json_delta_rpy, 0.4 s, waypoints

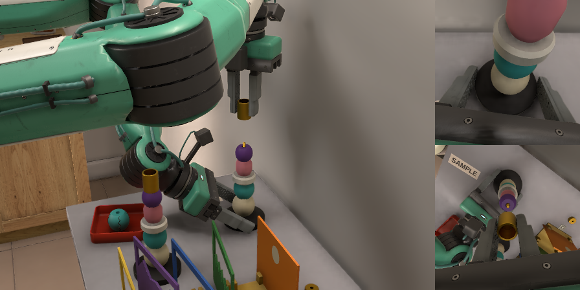R 640 -63 226, -1 0 -100, 73 -68 0, 23. L 638 -64 15, 81 -14 -57, -18 -98 0, 76. Camera 344 -905 590, 25 86 -44, 96 -29 -2

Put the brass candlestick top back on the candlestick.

{"right": {"position": {"x": 0.0, "y": -0.4, "z": -3.7}, "rotation": {"roll": 0.0, "pitch": -0.1, "yaw": 0.0}, "grip": 0.00}, "left": {"position": {"x": -0.3, "y": 0.1, "z": -0.1}, "rotation": {"roll": 0.1, "pitch": 0.1, "yaw": 0.0}, "grip": 0.60}}
